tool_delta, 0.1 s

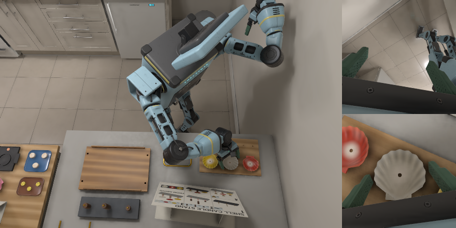R 313 1349 375, 30 84 -46, -83 -1 -56, 106. L 455 1004 1061, -1 100 1, -73 0 -68, 110. Base. Camera 1378, -2 89 45, 100 2 0

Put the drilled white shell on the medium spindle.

R500500500500500500497 B500500500
